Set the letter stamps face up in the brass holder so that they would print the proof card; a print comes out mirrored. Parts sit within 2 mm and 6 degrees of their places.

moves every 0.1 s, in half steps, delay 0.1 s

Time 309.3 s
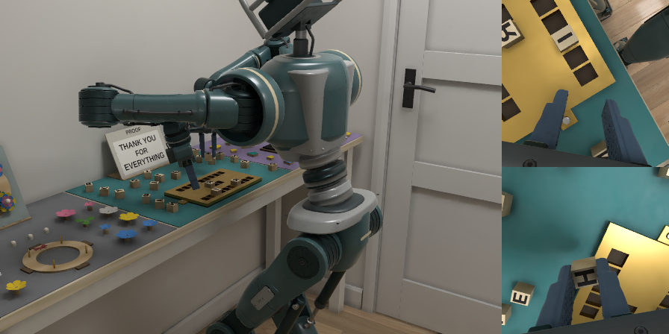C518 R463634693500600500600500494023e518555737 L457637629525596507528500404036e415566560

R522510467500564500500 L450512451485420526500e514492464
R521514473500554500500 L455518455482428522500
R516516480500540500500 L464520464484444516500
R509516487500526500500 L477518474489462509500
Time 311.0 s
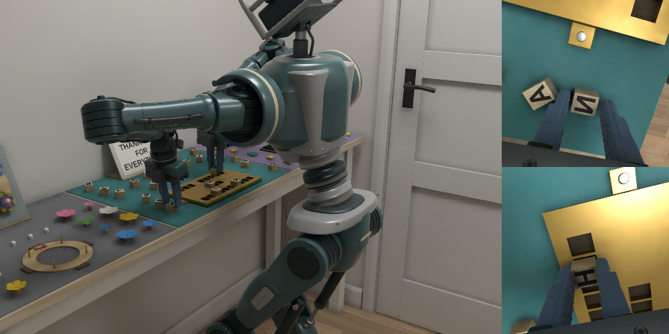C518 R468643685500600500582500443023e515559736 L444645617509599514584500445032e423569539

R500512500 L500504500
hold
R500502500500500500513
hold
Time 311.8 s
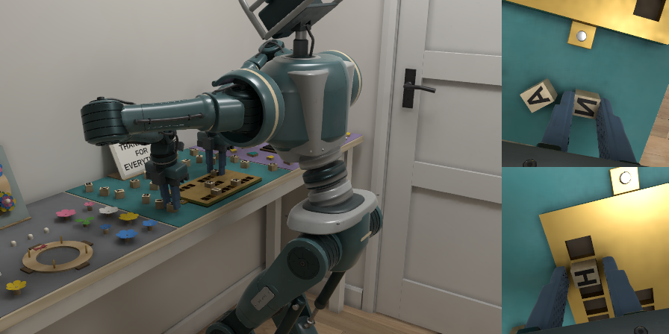C518 R468645685500600500582500443036e514560736 L444646617509599514583500445023e423569539

R496474504500506500500 L500472500e504486496
R489466511500518500500 L502458502e503480494
R477464525500536500500 L507456505e500478502
R462474540502560500500 L516462514
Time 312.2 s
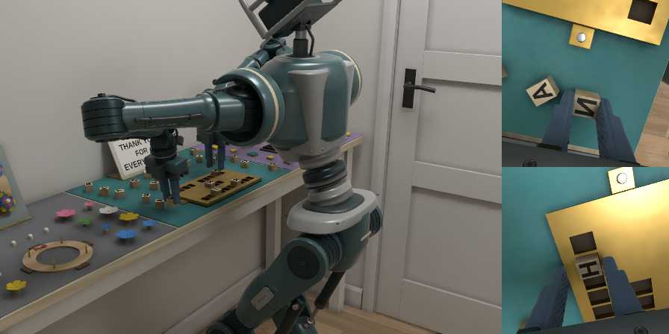C518 R467640686500600500579500438036e516557736 L444641617509599514583500445023e423567538

R452486554502578500500 L531470527500502500500
R444494561500590500500 L547482541
R441498565500598500500e489504493 L560492552
R441504565500600500500e483502490 L569500557e470490612
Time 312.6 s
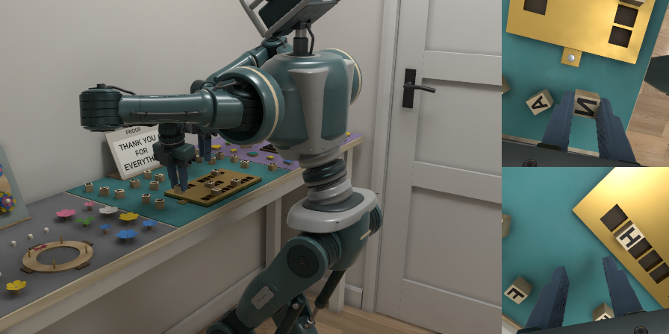C518 R457636697500600500535500406036e516556736 L451634622509599514583500444023e419563546

R443510563502594502500 L569508557
R450518558502584500500 L560516550502502500500
R461522545502568500500 L544520537
R473518529502546502500 L529518525
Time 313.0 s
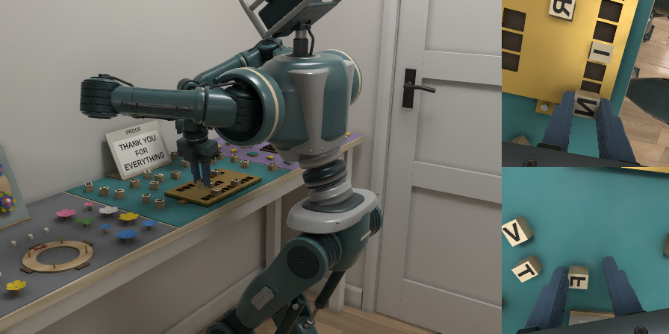C518 R445638710501600500467500406036e512558734 L465636634509599514583500444023e414563570

R486512516500524502500 L518512514
R493506507500510500500
hold
hold
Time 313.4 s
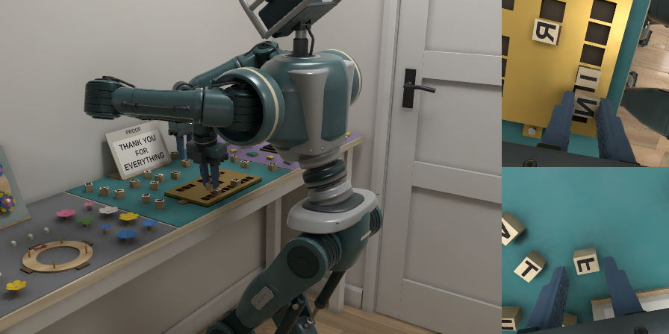C518 R441641714501600500445500416036e509561733 L469639638509599514583500444023e413565578

hold
hold
R502512500 L498510500
R502522498 L498520500500500498500
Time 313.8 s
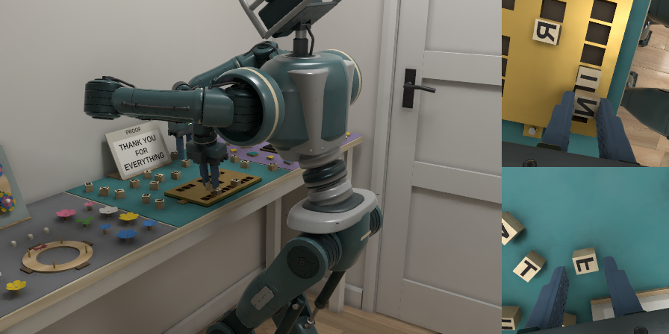C518 R441641714500600500446500416036e509561732 L469639638509599515583500444023e413565578

R502526498 L498522500
R500520500500502502481 L498516500
R500514500 L500512500
R500506500500500500500 L500512500
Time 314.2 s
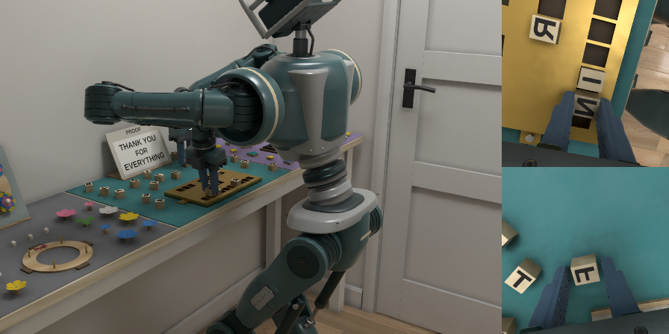C518 R442646714500600500445500417028e509563732 L469643638510598514583500444023e413568578

L500512500e501500506
L500510500
L500506500
R500500500500500500490 L500502500500502500513
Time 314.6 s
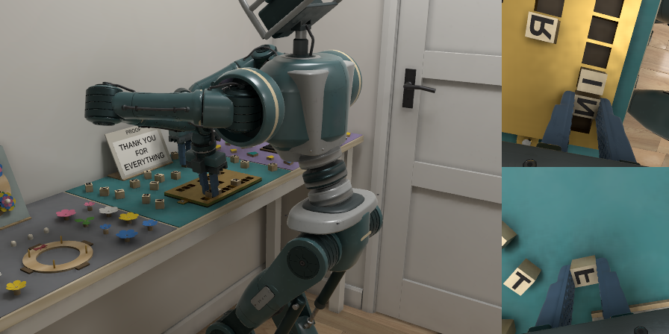C518 R442646714500600500445500416023e509563732 L469645638510598514583500444023e413568578

R500490500
R500478500
R500462500 L500490500
R504456496500496500500 L498478500500498500500
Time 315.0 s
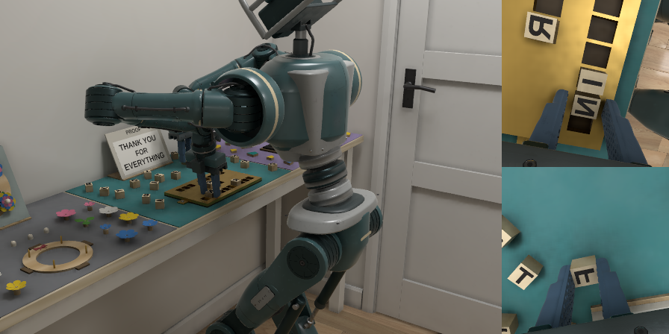C518 R442643714500600500445500416023e509562733 L469645638510598514582500443036e413569578

R509458487500486500500 L486466502498492500500
R519466472500472500500 L468460502496484502500
R529476454500456500500 L438466505496474502500
R539484437500442498500e510478503 L412478508494462503500
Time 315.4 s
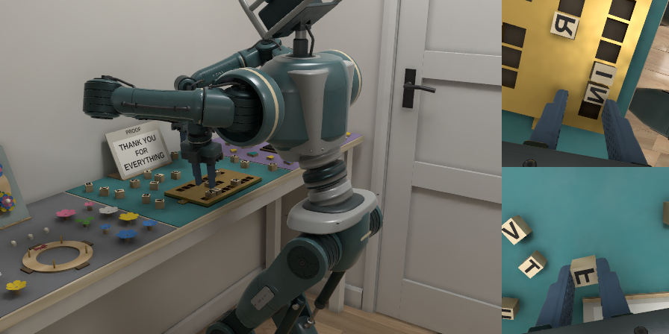C518 R444635710500600500458500409023e511557733 L464638638508599513587500450036e413564576

R548490424498430498500e508480501 L394486508492454503500
R555494417498422500500 L384492507492450503500
R555498417498418500500 L382496505492448503500
R557500413500418498500 L378500508490446503500e501496490
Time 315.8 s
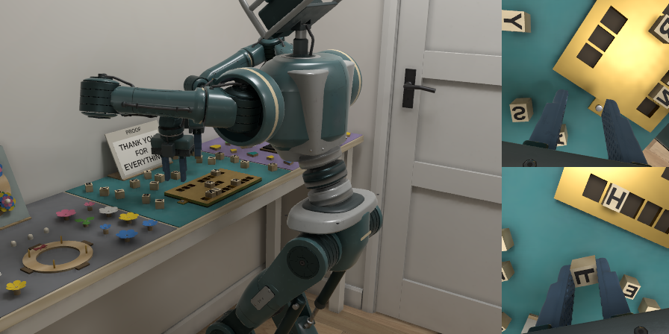C518 R455633693499600500511500401023e513553734 L441635640503599510599499483036e414562566

R555506415500420498500 L380508507490448501500e500494502
R553512418498422500500 L382514507490448501500
R546518428498432498500 L396520506492452501500
R538520441498444498500e472504481 L412524506494460501500
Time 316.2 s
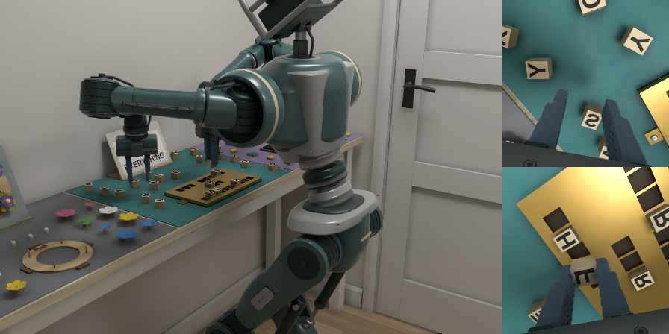C518 R467635675500600500565500424023e511553732 L415637641500600503598499522036e414562566

R526520459498462500500 L438524503496472500500
R515516476500478500500 L464518502498484500500
R507510489500490500500 L484510502498492500500
hold
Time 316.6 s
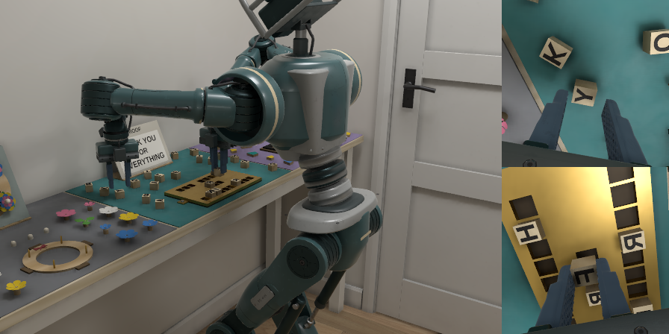C518 R472638668500600500582500443023e506555728 L403641642500600500592500540036e414564570

hold
hold
hold
R500510500 L502512500
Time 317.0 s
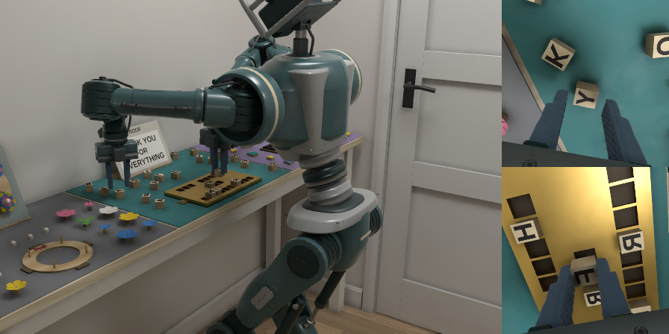C518 R472639667500600500582500443023e505555728 L403642642500600500591500540036e414564571

R500520500 L502524500
R500522500 L502526500
R500516500 L500520500500500500481
R500512500 L500512500
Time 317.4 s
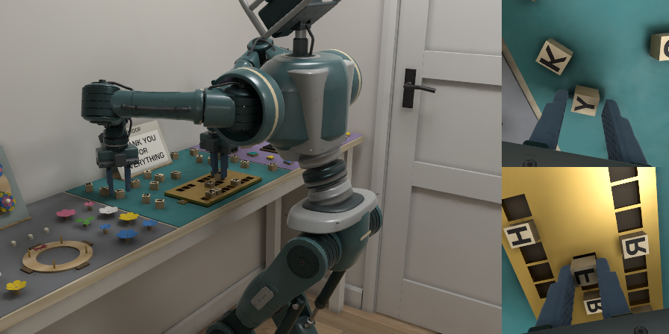C518 R472642667500600500582500443023e505557728 L403646642500600500591500540036e413566571

R500512500 L500506500
R500512500
R500512500
hold
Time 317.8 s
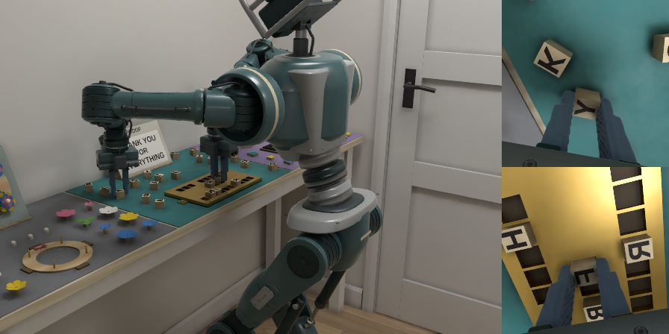C518 R472645667500600500582500443023e504559728 L403647642500600500591500540023e413567572

R500502500500500500513 L500500500
L500490500500500500490
R500498500 L500478500
R500488500 L502464502
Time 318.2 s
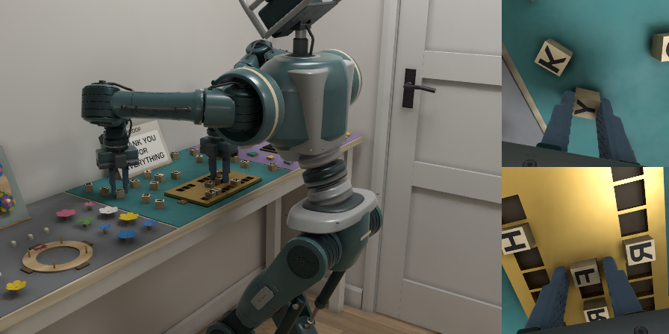C518 R472645667500600500582500443036e504559728 L403645642500600500591500540023e413566571

R500478502 L506456503500504500500
R506468513 L519456508500512500500
R513462529500498500500 L538464514500524500500
R522466552500494500500 L565476523500538500500
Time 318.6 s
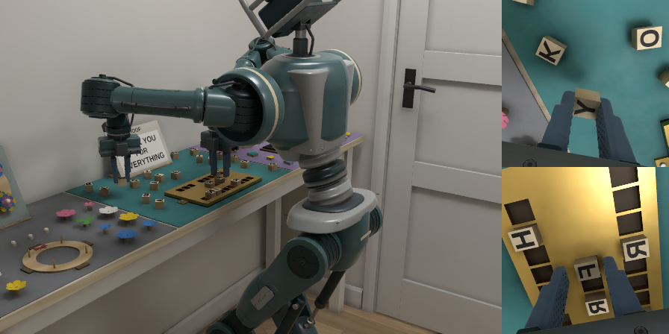C518 R473640669500600500582500443036e506557729 L406637643500600500594500535023e414563570

R530476573500492500500 L586484531500550500500
R538488590500490500500e592488550 L597492535500558500500
R541494600500488500500e604494547 L603496539500562498500
R542502602500488498500e607502540 L607502540500562498500e503494566
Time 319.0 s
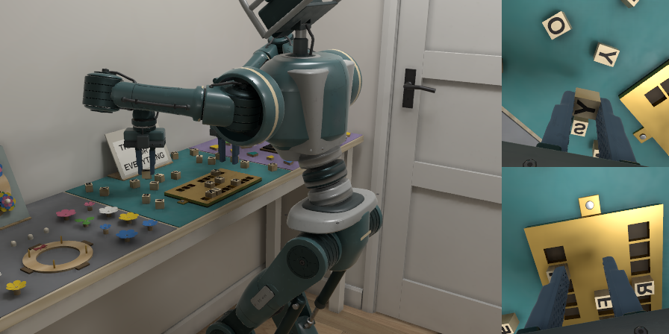C518 R480636686500600500586500449036e521553739 L425634649499600500600501497023e414561576

R544508602500488498500 L605510539500560500500
R539516592502490500500 L592516534500556500500
R533522579502492500500 L580522529500548498500
R522522554500494500500 L557522520500534498500
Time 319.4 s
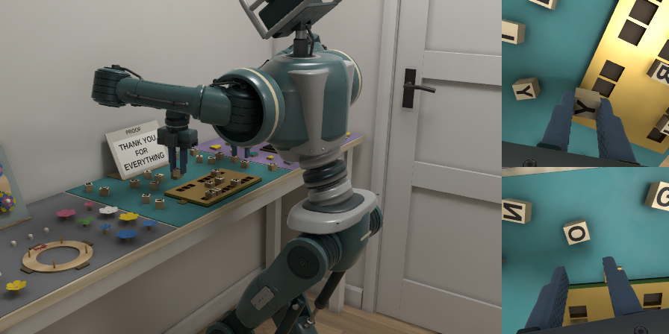C518 R488638707500600500590500456036e544555746 L446636657500600500589500455023e415560590

R514518533500496500500 L536518512500520500500
R506510515 L515510504500508500500
hold
L500500500
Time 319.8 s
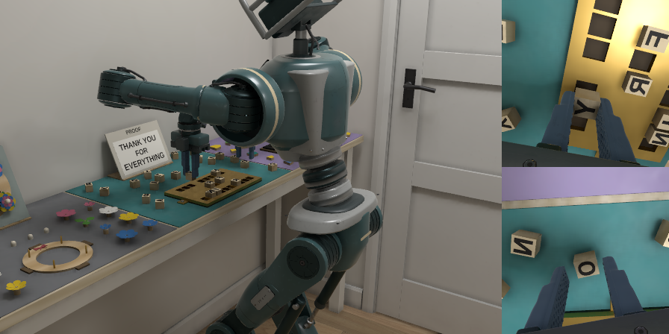C518 R491641713500600500591500458036e552558748 L453639660500600500582500443023e416563597

L500500500500500500500
R500500498
R500512496500498500500 L500510500
R497522494500496500500 L500520500502500498500
R498524496 L500520500
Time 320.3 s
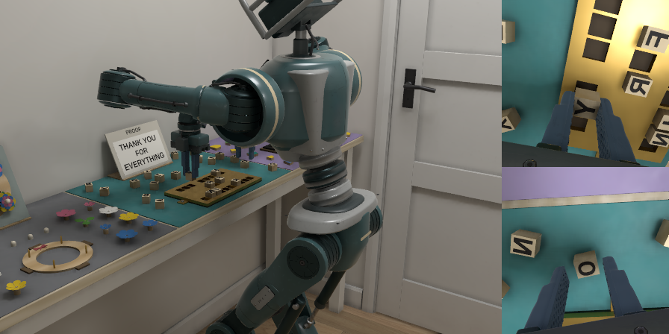C518 R491642713500600500591500459036e551559748 L453640660500600500582500443023e416563597

R500520498500500500481 L500516500
R500514500 L500512500
L500512502
L500512500
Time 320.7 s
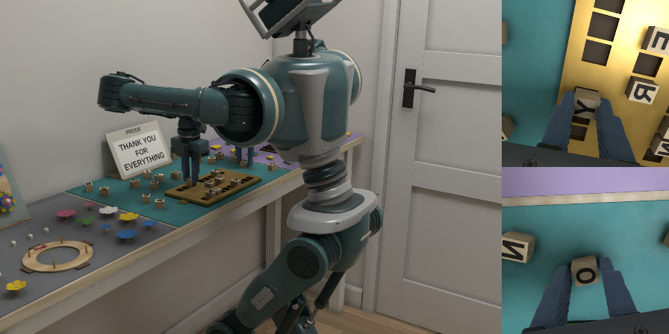C518 R490646712500600500591500459025e549560748 L453644660501600501582499443023e416566597

R500500500 L500510500
L500506500
R500498500 L500504500500500500513
R500490500500500500490e498488498
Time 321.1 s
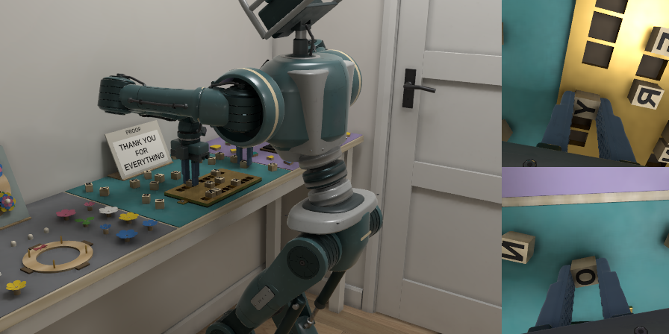C518 R490646712500600500591500459023e549561748 L453646660501600501582500443023e416567598

R500478500 L500498500
R500464498 L500488500
R497456494 L498478502
R490456479500502500500 L491466507500504500500
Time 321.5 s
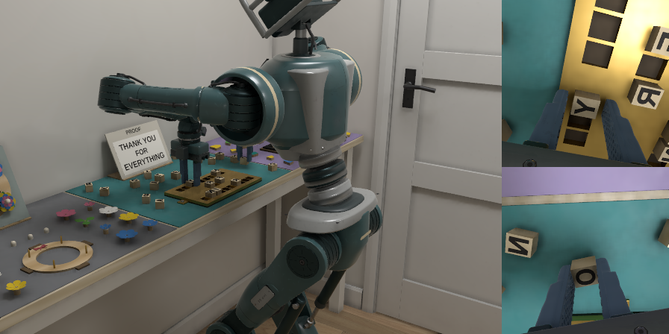C518 R490642712500600500591500459023e550558747 L453645660501600501582500443036e416566598

R484464462500504498500 L477462515502510500500
R471474437500506498500 L459468527504518498500
R460484416500510500500e409478478 L442480539506526495500
R457494402500510500500e394480468 L427488550507532493500
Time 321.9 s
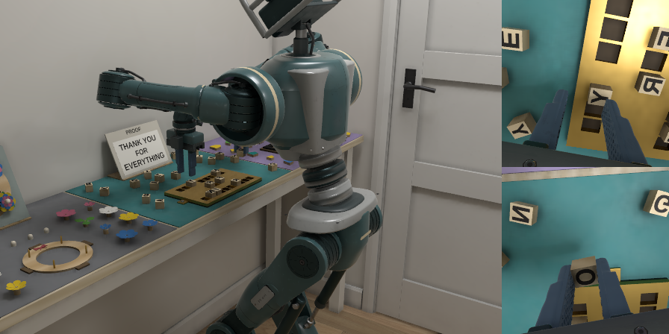C518 R487634704500600500590500457023e543554746 L448638663502600502578500437036e416563596

R454496396500510500500 L418494556507538491500
R452504395500512500500 L414500560507540491500
R454510396500512502500 L416508558507540491500
R459518404498510502500 L427516550505536493500
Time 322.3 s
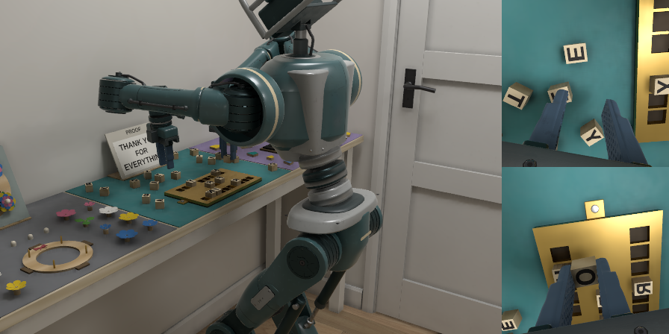C518 R477633682501600501586500450023e519551737 L431636675509599506559499419036e416567598

R465524419498508502500e423514444 L440522541506528495500
R474522445500506500500 L459520529504520496500
R484516466500504500500 L474516517502512498500
R492508485 L489508507500506500500
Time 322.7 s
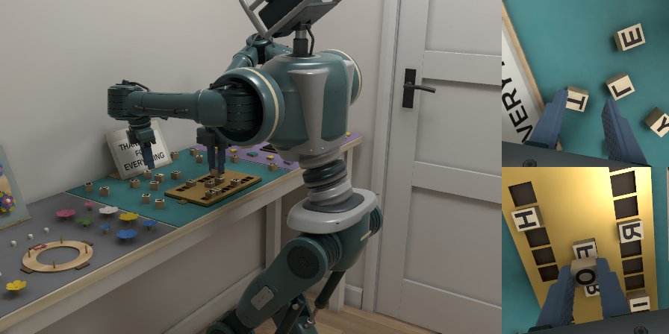C518 R470638664501600501583500444023e502554725 L418640684516599506541500409036e419573607

hold
hold
hold
R502510502 L500512500
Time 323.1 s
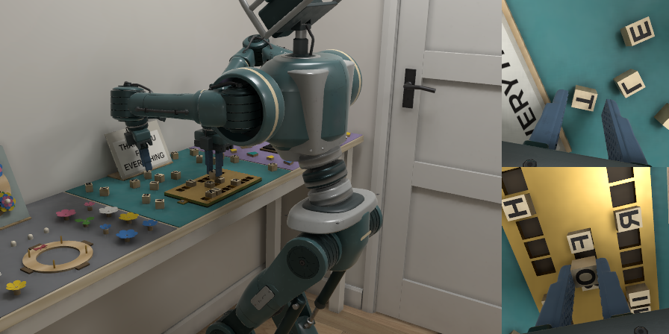C518 R469639662500600500583500444023e501555724 L416641685516599506538499407036e420574608

R502520502498500502500 L500522500500502500500
R502522500 L500526500
R500516500 L500522500502502500481
R500512500 L500512500
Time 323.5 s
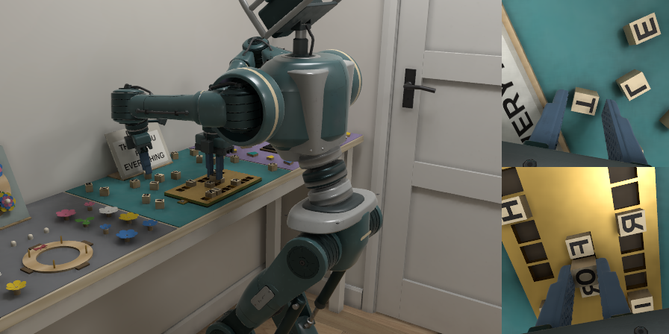C518 R469642663499600499583500444023e501557724 L416645685516599506537499407036e420576609

R500512500 L500504500500500500500
R500512500
R500510500 L500502500
R500506500
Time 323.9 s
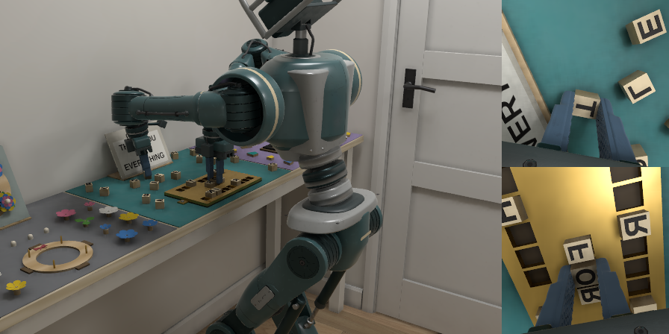C518 R469645663499600499583500444023e500558724 L416646685516598506537500407023e420577609

R500504500500500500513 L500500500
L500490500500500500490
R500500502 L500478500
R500488500 L502464500
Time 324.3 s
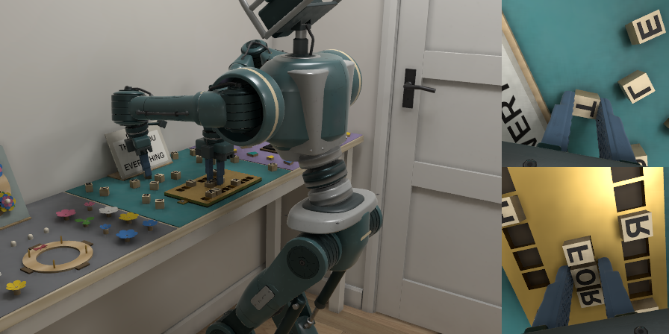C518 R469646663499600499583500444031e500559724 L416646685516598506537500407023e420576609

R502476502 L506454497500506500500
R507468507500494500500 L517456490500522500500
R516464514498486500500 L534464482500540500500e493474491
R527468527496476500500 L559476471498564500500e492478487
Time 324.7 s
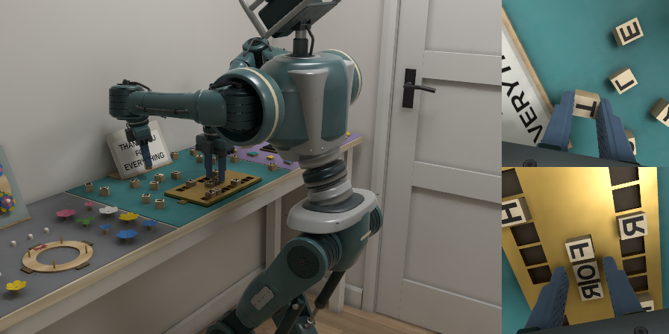C518 R470641663499600499583500445036e501556725 L418637684516599506530500405023e419572607

R541478542496466502500 L578482461498586500500
R556486554494454503500 L587488454500598500500
R567488563494446501500 L591492452500606498500
R574492568492442501500 L593494449498608498500
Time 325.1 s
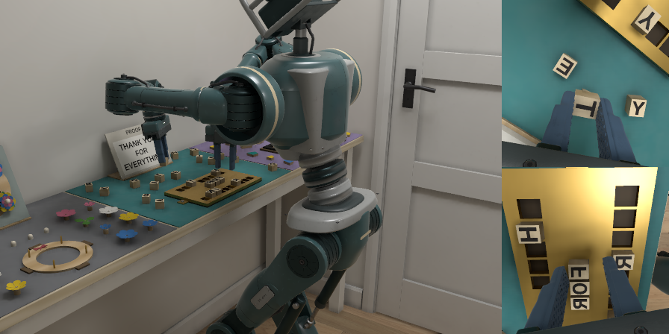C518 R478636672498600496594500467036e514553734 L433633676516599496472500404023e418568604

R574496570492440499500 L591496452498606500500e505490511
R576500570492438499500 L591500453498608500500e508486517
R576502570492438499500e630512526 L591504452498608498500
R574506570494440497500 L591510453498606498500
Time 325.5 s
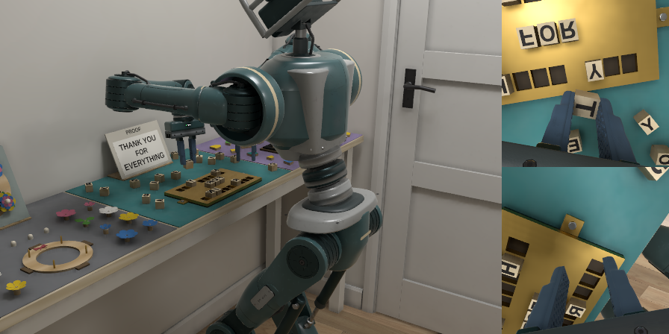C518 R494635687501599490599500511036e540555746 L453632665507599486411500454023e419566605

R570510565494442497500 L588512456500604500500
R559520556496450496500e591538500 L580522461500594500500
R547522545496462496500e570534496 L567524466498582498500
R532520533498474496500e542524495 L548522477498558498500
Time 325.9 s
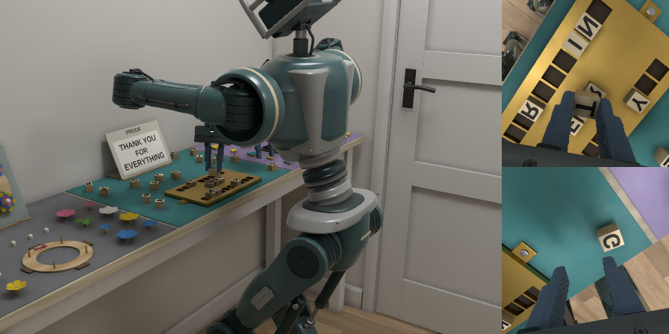C518 R509637701507599486587501550036e565561747 L472635656495599484404499528023e422566612

R520514520500484498500e522512496 L531516486500536500500
R509508509502492498500 L513510494500516500500
hold
L500500500
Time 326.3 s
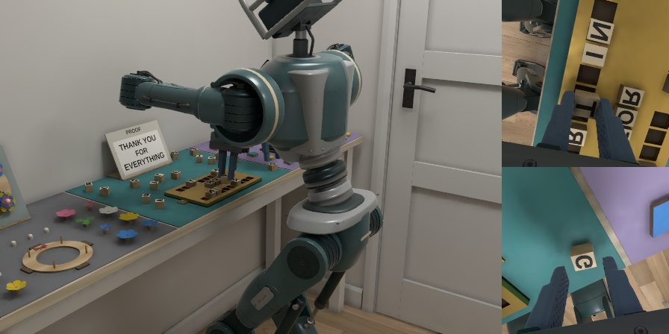C518 R514640706510599487579500561036e571564747 L479639652490599486418500557023e425568617

R500500500500500500500
hold
R500502500
R498512498 L498510500
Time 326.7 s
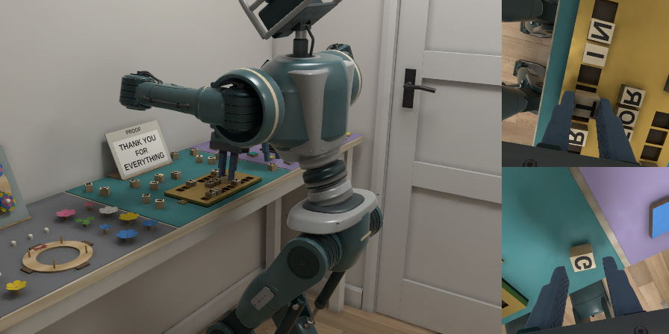C518 R514641706511599487579500562036e571564747 L479639652490599486418500557023e425568617

R498524498 L498520500
R500526498500498500500 L500520500
R500520500500498500481 L500516500
R500512500 L500512500
